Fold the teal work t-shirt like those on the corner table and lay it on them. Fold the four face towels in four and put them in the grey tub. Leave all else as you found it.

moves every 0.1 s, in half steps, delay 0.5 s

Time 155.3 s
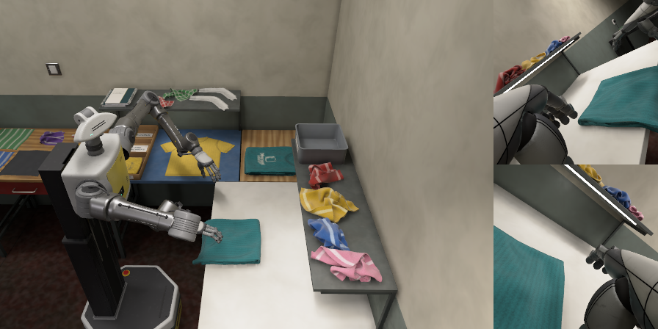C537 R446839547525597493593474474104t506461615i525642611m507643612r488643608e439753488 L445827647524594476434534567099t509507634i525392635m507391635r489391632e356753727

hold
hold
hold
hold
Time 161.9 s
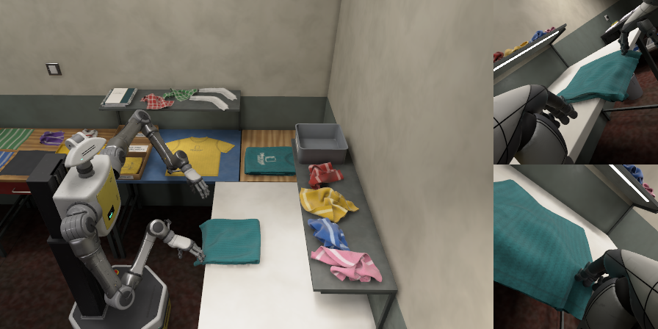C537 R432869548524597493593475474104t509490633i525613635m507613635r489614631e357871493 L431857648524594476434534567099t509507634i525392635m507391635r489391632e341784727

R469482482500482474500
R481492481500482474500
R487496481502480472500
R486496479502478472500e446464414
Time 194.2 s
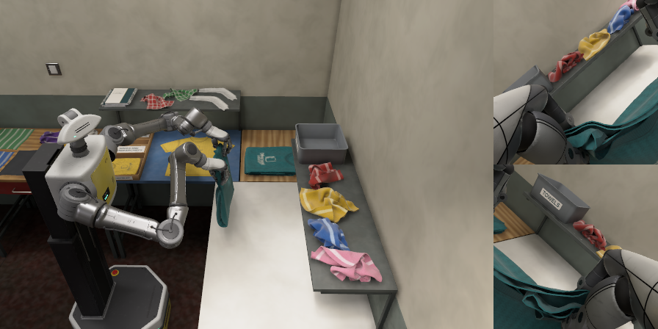C537 R469774581516599503597484520004t516535637i525554636m506557637r489551631e423779503 L470774633516599496404516522003t516463636i526446636m506442636r489445630e391771705

R500498496t505535486i498481492m500488493r500499499 Lt502479493
Rt503526491i497486495m499490495r500499500 L500498494t502479493
Rt504527491 Lt502479493
Rt504530489i494488495m499488494 Lt502479493
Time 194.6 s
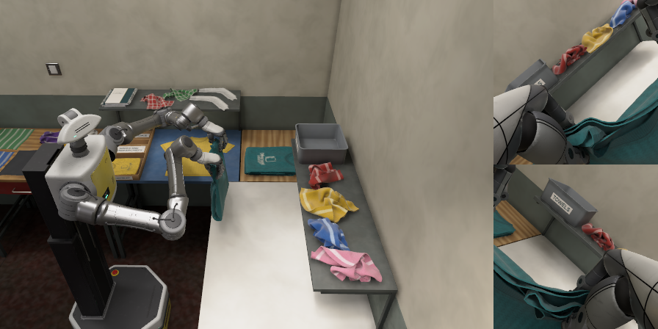C537 R463775592515599502597485519004t516535636i525555636m506557638r489551631e425770507 L464775644515599497404515522003t516462636i526445636m506442636r489445630e381768712

Rt503526492i495491496m499489495 Lt502479493
Rt503526492 Lt502479493
Rt503526492 Lt502479493
Rt503526492i497490496 Lt502479493
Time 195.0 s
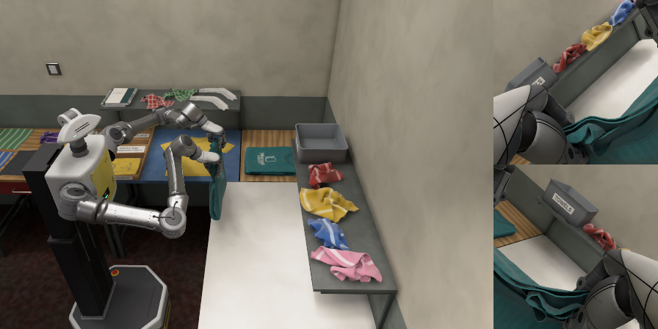C537 R463775592513599503597486519003t516536636i528553635m507558638r489551631e425769507 L463775644514599497403514522003t516462636i527445636m506441636r489445630e380767713

Rt503527492 Lt502479493
Rt503527492 Lt502479493
Rt504527492 Lt502479493
Rt504527492 Lt502479493
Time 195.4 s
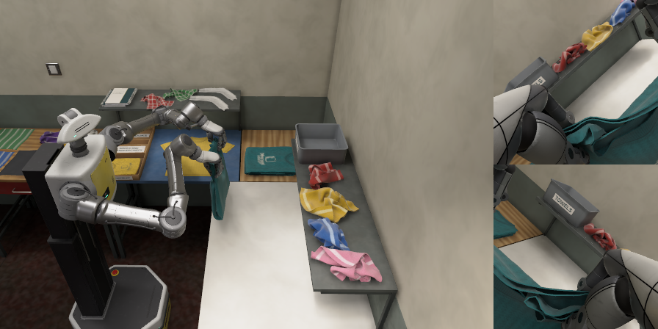C537 R462774593514599503597486519004t516535637i525553635m507557638r489550631e425769508 L463775645514599497403514522003t516462636i527445636m506441636r489445630e380767713

Rt504527492 Lt502479493
Rt504527492 Lt502479493
Rt504527492 Lt502479493
Rt504527492 Lt502479493
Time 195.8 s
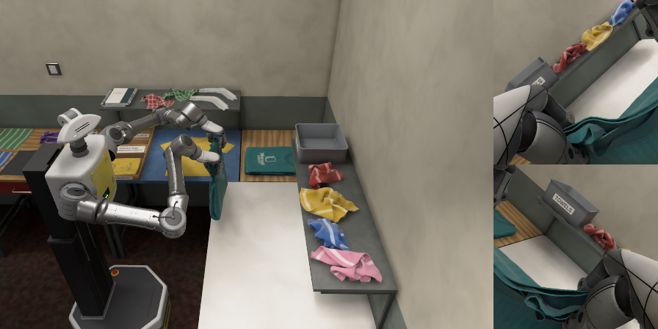C537 R463774593514599503597486519004t516535637i526553635m506557638r489550631e425769508 L463775645514599497403514522003t516462636i527445636m506441636r489445630e380767713

Rt504527492 Lt502479493
Rt504527492 Lt502479493e491468511
Rt504527492 Lt502479493e477428522
Rt504527492e500502500 Lt503476492i495513495m500507497e473410520
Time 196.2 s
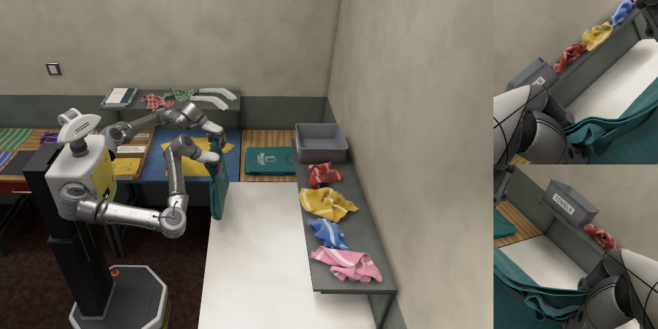C537 R463774593514599503597486519004t516535637i526553635m506557638r489550631e425769508 L463775645514599497403514522003t516462636i527445636m506441636r489445630e380767713

Rt504527492e500500500 Lt503473490i494515494m500508496e475412514
Rt504527492 Lt504470488i493517493m500509496r500501500e478418508
Rt504527492 Lt504466486i494518492m499510495e482428503
Rt504527492 Lt505463483i492519491m499511494r500502499e484432499
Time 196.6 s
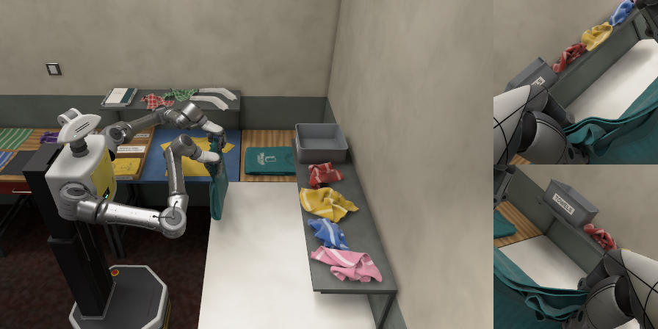C537 R463775593513599503597486519004t516535637i526553635m506557638r489550631e425769508 L463775644513599497403514522003t516462636i527445636m506441636r489445630e379764714

Rt504527492 Lt505462482r500502499e486438497
Rt504527492 Lt505463482i493520490e490446495
Rt504527492 Lt505463483i493521490e491448493
Rt504527492 Lt505463483e495454490
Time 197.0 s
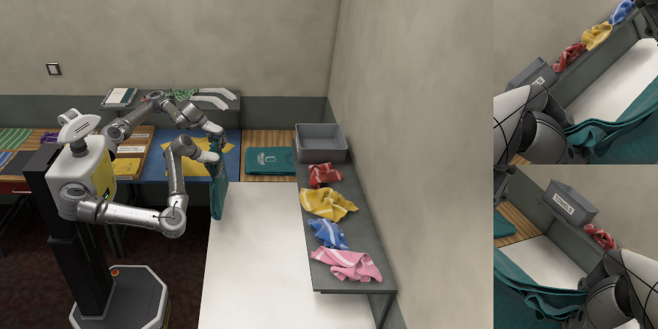C537 R462774593514599503597486519004t516535637i526553635m506557638r489550631e425769508 L463775644513599497403514522002t516462636i528446636m507441636r489445630e374745717

Rt504527492 Lt505463483e495456490
Rt504527492 Lt505463483e497456488
Rt504527492 Lt505463483e497458488
Rt504527492 Lt504466485i494520491m499510495e499460486
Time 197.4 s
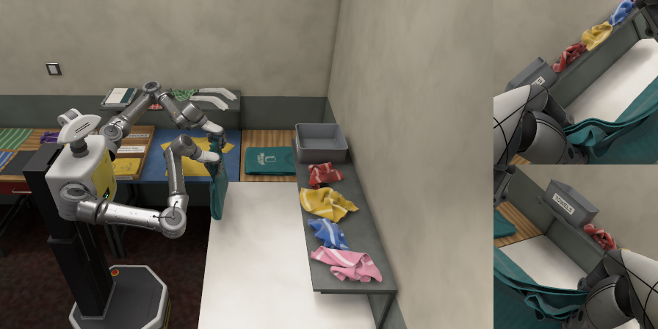C537 R463774593514599503597486519004t516535637i526553635m506557638r489550631e425769508 L463775645513599497403514522001t517461635i526445636m507441636r489447630e370732717

Rt504527492 Lt504466485e499458484
Rt504527492 Lt503474490i495516493m499508496r500499501e499458484
Rt504527492 Lt502479493i496513495m499507498e501458482
Rt504527492 Lt502480494m499506498e503456480
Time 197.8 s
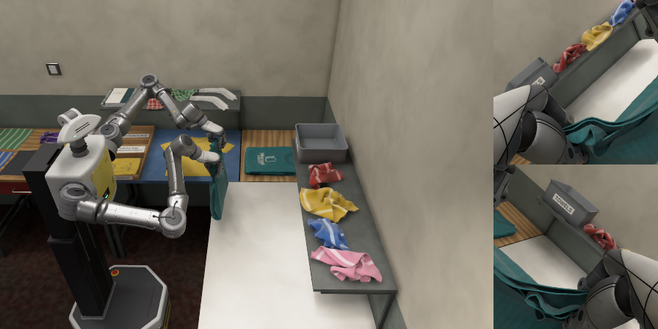C537 R463774593513599503597486519004t516535637i526553635m506557638r489550631e425769508 L463775645514599497403514522002t517461635i526445636m507441636r489447630e368722715

Rt504527492 Lt502480493e502454476
Rt504527492 Lt502479493i498513495e504452474
Rt504527492 Lt503479493m500506497e504450470
Rt504527492 Lt503479493e504458474
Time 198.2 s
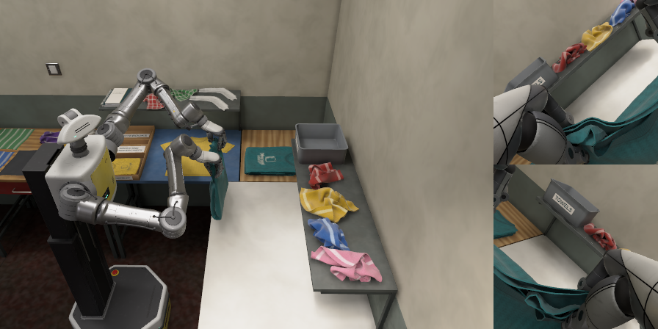C537 R462774593513599503597486519004t516535637i526553635m506557638r489550631e425769508 L463775645514599497403514522002t517461635i525444636m507441636r489446630e367713712

Rt504527492 Lt503479493
Rt504527492 Lt503479493
Rt504527492 Lt503479493
Rt504527492 Lt503479493
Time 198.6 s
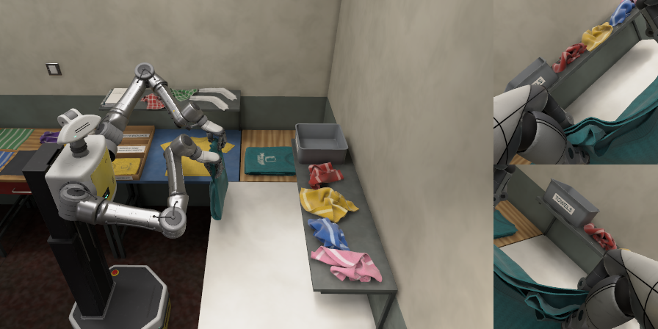C537 R463774593513599503597486519004t516535637i526553635m506557638r489550631e425769508 L463775645514599497403514522003t516462636i525445636m506442636r489446631e366703708

Rt504527492 Lt503479493
Rt504527492 Lt503479493
Rt504527492 Lt503479493
Rt504527492 Lt503479493
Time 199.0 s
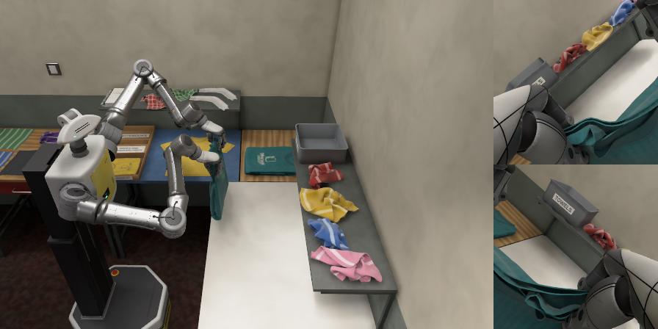C537 R462774593513599503597486519004t516535637i526553635m506557638r489550631e425769508 L463775645514599497403514522002t516462636i526446636m506442636r489446631e366698705

Rt504527492 Lt503479493
Rt504527492 Lt503479493 B503500502
Rt504527492 Lt503479493 B509501505
Rt504527492 L500498500t503479493 B516501509
Rt504527492 Lt503479493 B522502513
Rt504527492 Lt503479493 B528502517
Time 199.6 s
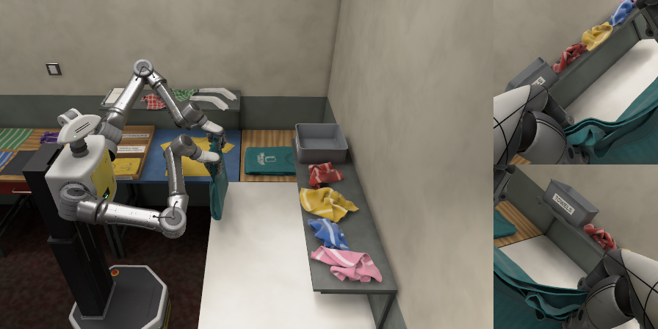C537 R462774593514599503597486519004t516535637i526554635m506557638r489550631e425769508 L463775645514599497403514522002t516462636i526446636m506442636r489446631e366698705

Rt504527492 Lt503479493 B533503520
Rt504527492 Lt503479493 B538503523
Rt504527492 Lt503479493 B542504526
Rt504527492 Lt503479493 B546504529
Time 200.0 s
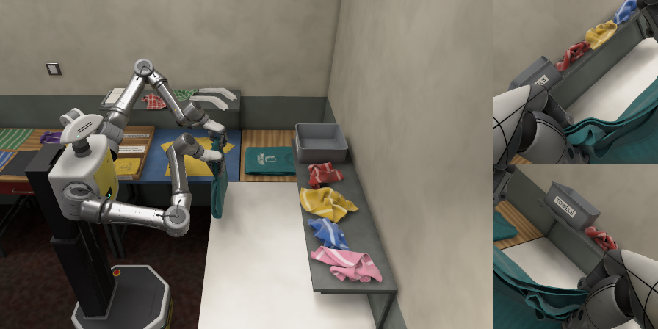C537 R466774596514599503597486521004t516535637i526554635m506557638r489550631e430769509 L466774648514599497403514520002t516462636i526446636m506442636r489446631e368698706

Rt504527492 Lt503479493 B550505530
Rt504527492 Lt503479493 B552505532
Rt504527492 Lt503479493 B554505533
Rt504527492 Lt503479493 B555505533
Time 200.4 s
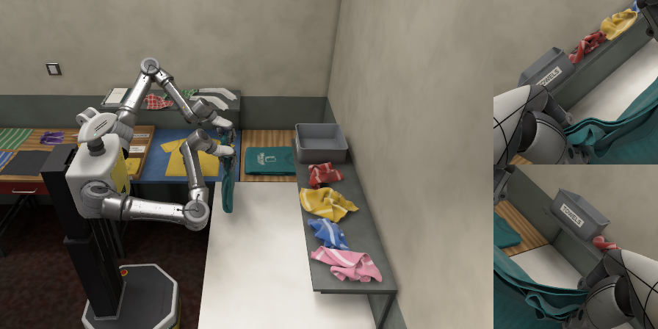C537 R480774607513599504595486527004t516535637i526554635m506557638r489550631e447769518 L476774659514599498402514514002t516462636i526446636m506442636r489446631e374698710

Rt504527492 Lt503479493 B554505533
Rt504527492 Lt503479493 B553505533
Rt504527492 Lt503479493 B552505532
Rt504527491 Lt503479493 B550505530
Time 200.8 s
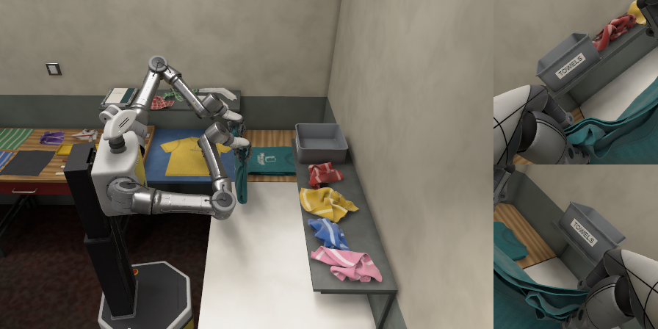C537 R498775625513599505592486536004t516535637i526554635m506557638r489550631e473769533 L489775677514599499401514504002t516462636i526446636m506442636r489446631e382698718

Rt504527491 Lt503479493 B547504528
Rt504527492 Lt503479493 B544504526
Rt504527492 Lt503479493 B539504524
Rt504527492 Lt503479493 B534503521
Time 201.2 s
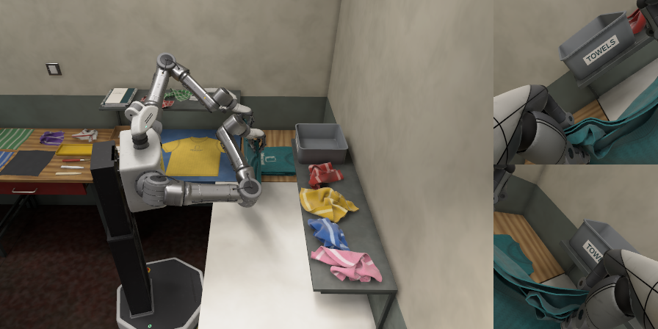C537 R515774646512599506588486545004t516535637i526554635m506557638r489550631e500769552 L501775696514599501401514494002t516462636i526446636m506442636r489446631e390698727

Rt504527492 Lt503479493 B528502518
Rt504527492 Lt503479493 B522502514
Rt504528490i496488495m500489494 Lt503479493 B516501510
Rt504527492i497489496m500489495 Lt503479493 B510500506
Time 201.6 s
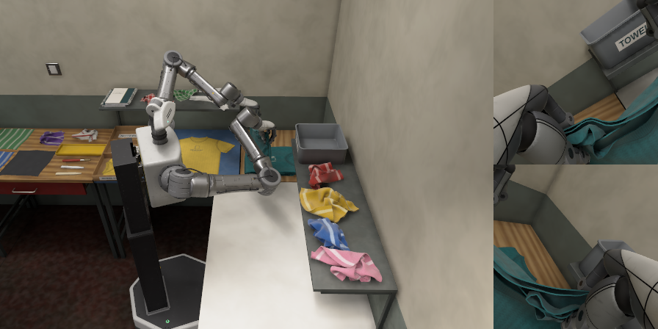C537 R528775665512599507584486552004t516535637i526553635m506557638r489550631e521769570 L511775714514599502402514486002t516462636i526446636m506442636r489446631e397698735

Rt504527492 Lt503479493
Rt504528491m498489495 Lt503479493
Rt504532489i495487495m498488494 Lt503479493
Rt504527492i495489496m498489495 Lt503479493
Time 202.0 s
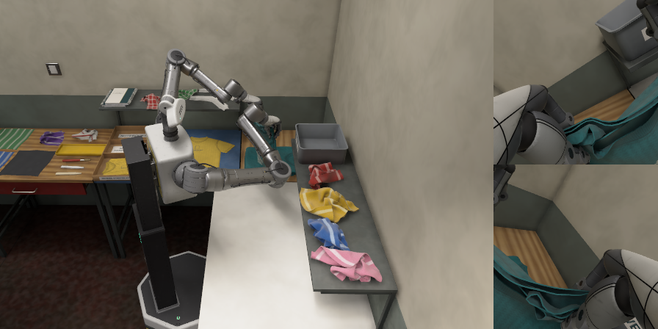C537 R535775677511599508581486556004t516535637i526553635m507557638r489550631e534769583 L514775725514599502403514481002t516462636i526446636m506442636r489446631e400698741

Rt504530490i495487495m498488494 Lt503479493
Rt504527492i497489496m498490495 Lt503479493
Rt504526491 Lt503479493
Rt504526491 Lt503479493
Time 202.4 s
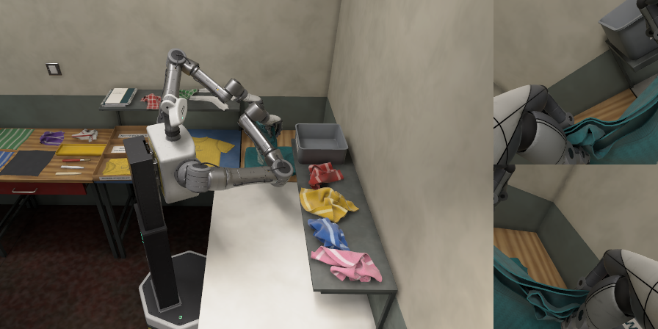C537 R535774678511599508581486557003t516536637i527554636m508557638r489550631e536769585 L515774726514599503403514481002t516462636i526446636m506442636r489446631e401698742

Rt503526491 Lt503479493
Rt503526492 Lt503479493
Rt504527492 Lt503479493
Rt504527492 Lt503479493
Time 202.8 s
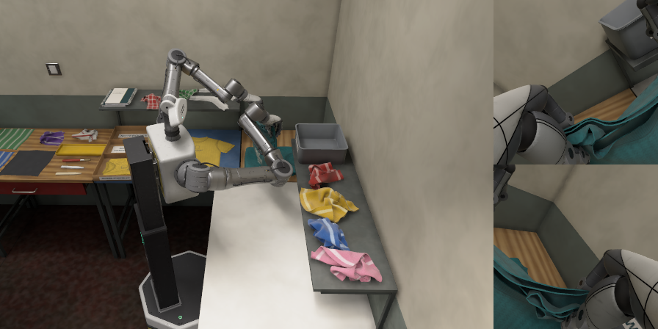C537 R536775678511599508581486557003t516536637i525554636m507557638r489550631e536769585 L515775726514599502403514481002t516462636i526446636m506442636r489446631e402698742

Rt504527492 Lt503479493
Rt504527492 Lt503479493
Rt504526492 Lt503479493
R498498498t504526492 Lt503479493
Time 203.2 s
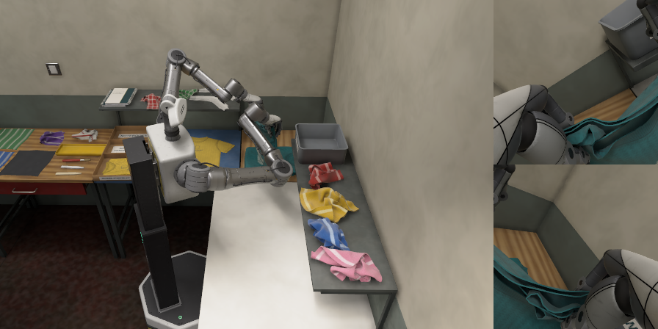C537 R535774678511599508581486557004t516535637i526554636m507556638r489550631e536769585 L515774726514599502403514481002t516462636i526446636m506442636r489446631e402698742

R488498507500502500500t503526492e499486510 L495498508t503479493
R475498520500506502500t504526492e497468520 L490498525500498502500t503479493e491516509
R468498528498508502500t504528491i496488495m499489495e496456528 L484498533t503479493e485526513
R466498531498508502500t504531489i496486494m498488494e494454530 L484500535500498502500t503479493e485524513
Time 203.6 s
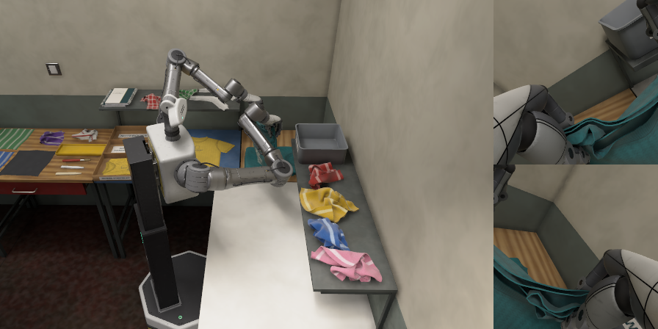C537 R535774678511599508581486557003t516536637i526554636m507557638r489550631e536769585 L515775726514599502403514481002t516462636i526446636m506442636r489446631e402698742

R466498529500508502500t505535487i495484493m498487493r500498499e492454529 L484498535500498502500t503479493e487522511
R470498526500508502500t505537485i495482492m498486493e490456529 L486498533500498502500t503479493e487522509
R470498524500506502500t505540483i494480491m499485492r500498498e488456531 L488498531500498502500t503479493e489520509
R468496526500506502500t506543480i497477489m500484491r500498499e486454531 L486498533500498502500t503479493e491522509
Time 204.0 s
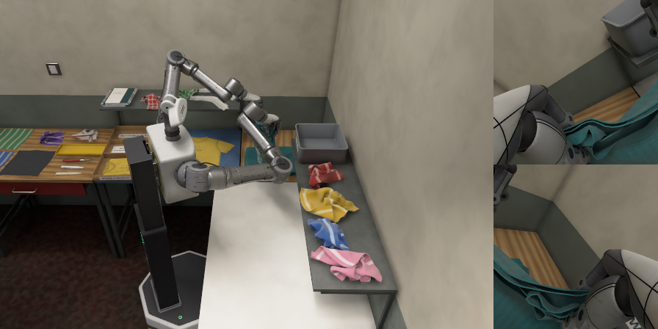C537 R532775681511599507583487555003t516536637i526554636m507557638r489550631e536766587 L514775730513599502403513480002t516462636i526446636m506442636r489446631e400699743

R468496528500508502500t506542481e482454533 L484498533500498502500t503479493e490518507
R468498528500508502500t506542481i494479490m504485492e480454535 L484498533500496502500t503479493e490518507
R468498528500508502500t506542481e478454534 L486496533t503479493e494518506
R468498526500508502500t506542481e475456536 L486498533500498504500t503479493e494516506
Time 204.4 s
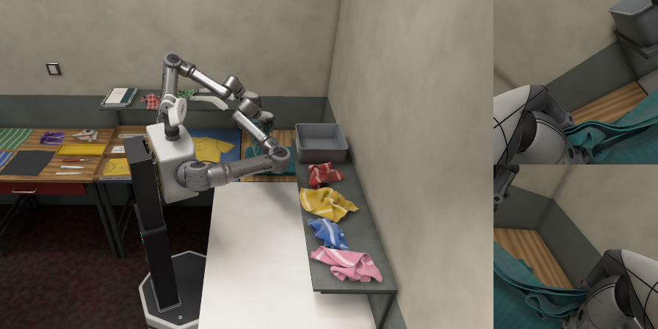C537 R526775688510599506586489550003t516537637i523556636m505556638r489549631e534756594 L511775738512599502403512479002t516462636i526446636m506442636r489446631e395705745

R468498526500508502500t506542481e471456538 L486498533t503479493
R468498528498506502500t506542481e469456536 L486498531500498502500t503479493
R468496528498506502500t506541481e468456532 L486498533500498502500t503479493
R468496526500508502500t506541481e464458535 L486498533500498502500t503479493
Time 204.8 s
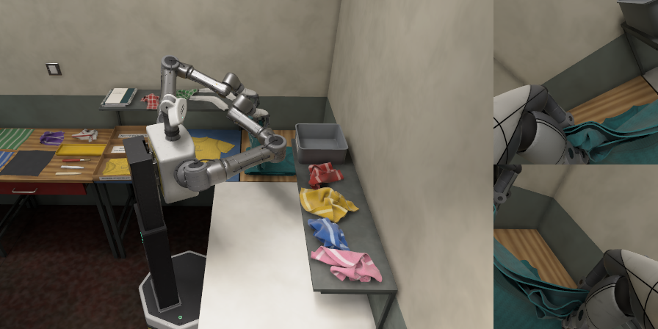C537 R519775695509600505589490545001t516538636i525555636m501555637r488548630e531746601 L508775746510599502403510477002t516462636i526446636m506442636r489446631e391709747

R470496526500508502500t506542481e462460535 L486496533500498502500t503477492
R468498528500508502500t506541481e459466537 L486498533500496502500t503479493
R468498528500508500500t506541481e459476537 L486498533t503479493
R468500526500506500500t506541481e461492537 L486500531502498504500t503479493
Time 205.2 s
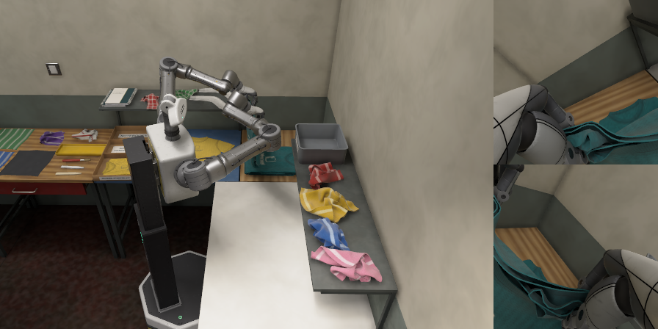C537 R512776702507600503591492540001t516538636i525555636m502555637r488548630e525736609 L506776754508600502403508476002t516462636i526446636m506442636r489446631e389712748

R473506520500506502500t506541481 L489510521t503479493
R483518511t506541481 L494524504t503479493
R490528503t505536485i495481491m504487493 L498532498t503479493
R496538498t504528490i497485494m504490495r500501500 L498536496t503479493
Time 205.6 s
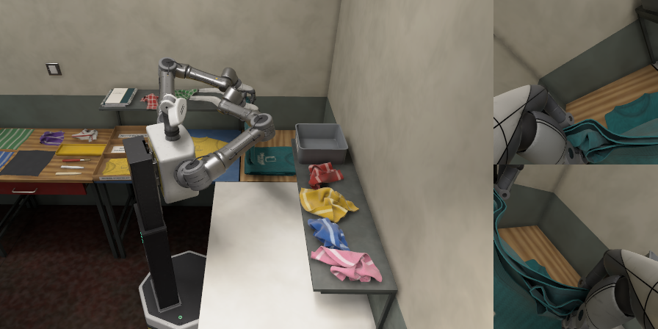C537 R506776709506600502594494534001t516538636i525555636m502555637r488548630e517727616 L503776762506600501404507474002t516462636i526446636m506442636r489446631e387713748

R498542496t503524492i497488495m503490495r500502500 L498536494t503479493
R498540496t503524492 L498534496t503479493
R496526496t503524492 L496524496t503479493
Rt503524492 Lt503479493
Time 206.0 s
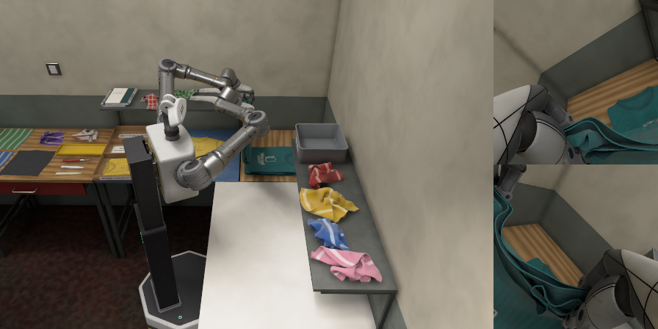C537 R501779714505600501595495531001t516538636i525555636m502556637r488548630e511727622 L501780766505600502404505473002t516462636i526446636m506442636r489446631e387713748

Rt503524492 Lt503479493
Rt503524492 Lt503479493
Rt503524492 Lt503479493
Rt503524492 Lt503479493
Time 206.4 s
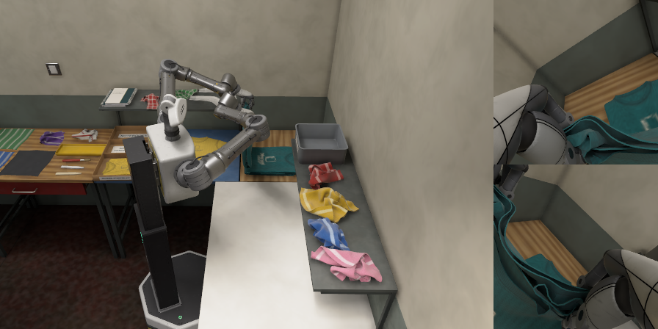C537 R501788714505600501595495531002t516538636i527555636m507557638r488550630e512733623 L501788766505600502404505473002t516462636i526446636m506442636r489446631e388715749

R500498496t503524492 L502496496t503479493
R500496494t503524492 Lt503479493
Rt503524492 Lt503479493
Rt503524492 Lt503479493
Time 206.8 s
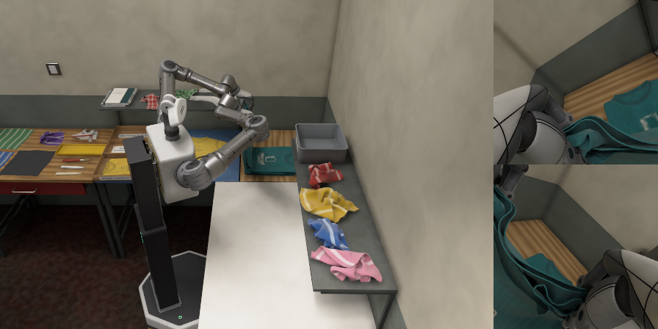C537 R501788714505600501595495531002t516538636i527555636m507557638r488550630e512733623 L501788766505600502404505473002t516462636i526446636m506442636r489446631e388716749

Rt503524492 L500496496t503479493
Rt503524492 Lt503479493
Rt503524492 Lt503479493
Rt503524492 Lt503479493
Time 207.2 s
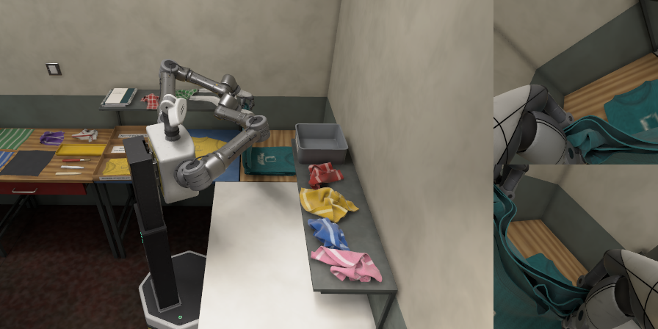C537 R501788714505600501595495531002t516538636i527555636m507557638r488550630e512733623 L501788766505600502404505473002t516462636i526446636m506442636r489446631e388716749

Rt503524492 Lt503479493
Rt503524492 Lt503479493
Rt503524492 Lt503479493
Rt503524492 Lt503479493
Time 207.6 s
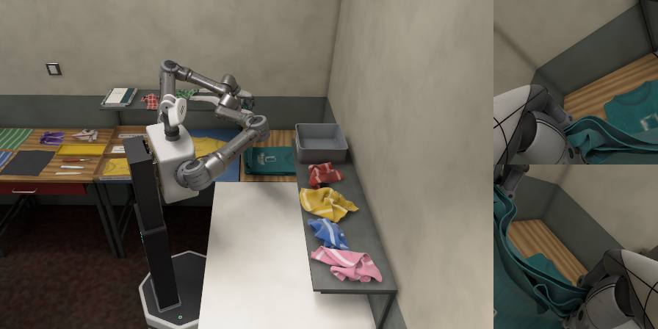C537 R501788713505600501595495531002t516538636i527555636m507557638r488550630e512733623 L501788766505600502404505473002t516462636i526446636m506442636r489446631e389716749

Rt503524492 Lt503479493
Rt503524492 Lt503479493
Rt503524492 Lt503479493
R502500496t503524492 L500498496t503479493
R516508497t503524492 L514508497t503479493
R530516496t503524492 L530516496t503479493
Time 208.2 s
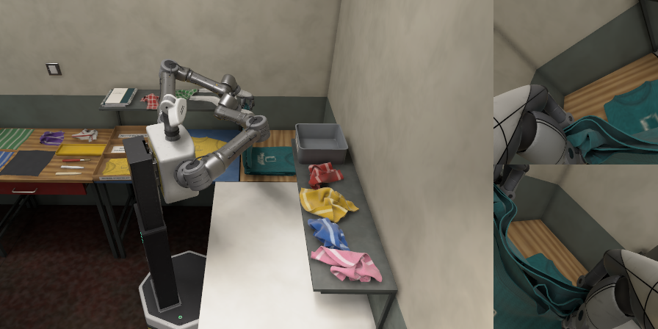C537 R501788713505600501595495531002t516538636i527555636m507557638r488550630e512733623 L501788766505600502404505473002t516462636i526446636m506442636r489446631e389716749

R538522497t503524492e511512491 L538522495t503479493
R540522497t503524492e510512493 L540522497t503479493
R538522497t503526491i495487495e510514493 L536522497t503479493
R534522496t503524492i495488496 L534520498500500498500t503479493
R534522496t503526491i495487495 L534520498t503477492i496512495
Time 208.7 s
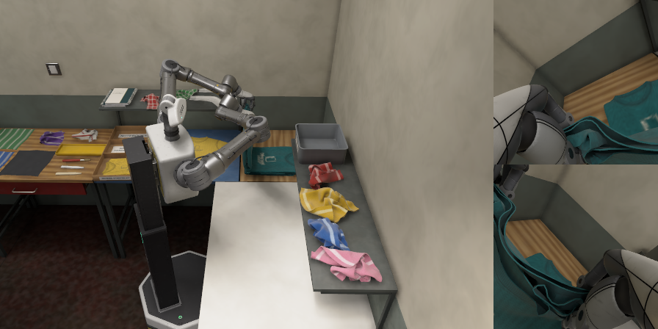C537 R503790713505600501595495531002t516538636i527555636m507557638r488550630e513734623 L503790766505600502404505473002t516462636i526446636m506442636r489446631e390716749

R536522495t503525492i496488496 L536522495t503479493i496511496
R538522497t503525492 L538524497t503478493
R538524495t503525492 L538522497t503478493
R536522495t503525492 L536522497t503479493
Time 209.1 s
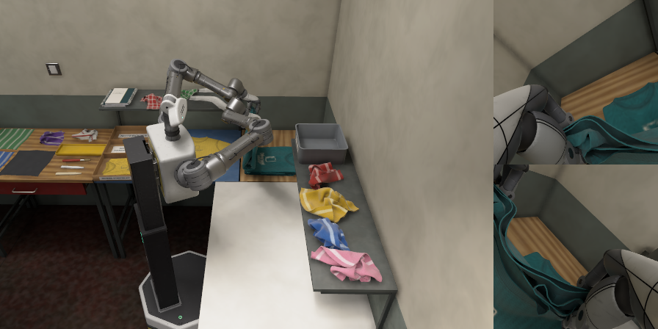C537 R512795714505600501595495531002t516537636i527555636m507557638r488550630e515736620 L512795765504600502404505473002t516462636i526446636m506442636r489446631e400716750

R536522495t504529490i496487494m499489494 L534520496t503479493
R536522497t503525492i497489496m499490495 L534522496t503479493
R536522497t503527491i497487495 L536522497t503479493
R534524498t504530489i496485494m499488494 L534524498t503479493
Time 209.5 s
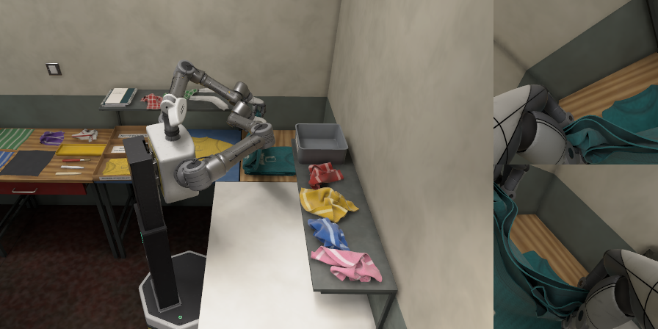C537 R520801713505600501595495531002t516537637i526554636m507556638r488550630e518740618 L520801765505600501404505473002t516462636i526446636m506442636r489446631e410717750

R532528496t504533487i494484493e502520500 L532526498t503479493
R530528496t505536485i493484492m498487493r500499500e500518500 L532528498t503479493
R530528496t505539483i492483492m497486492e500520504 L532528496t503479493
R532528496t506542481i491483492m497484492r500498499 L530530496t503479493
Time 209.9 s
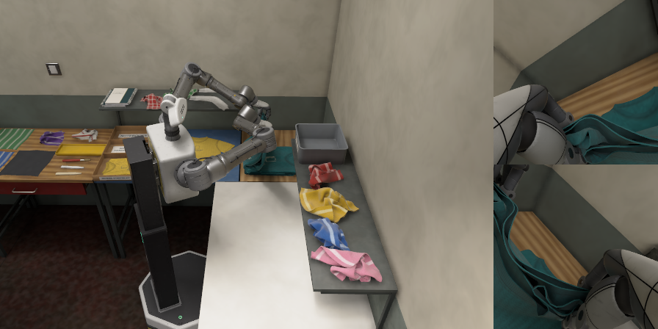C537 R528806713505600501595495531002t516537636i526555636m507556638r488550630e520744617 L528806765505600501404505473002t516462636i526446636m506442636r489446631e419720750

R532528498t506541481r500498499 L530526498t503479493
R530528498t506541481i492480490 L530528498t503479493
R530530496t506541481 L532528498t503477492i496512495e549524486
R532530496t506541481 L530530498t503479493
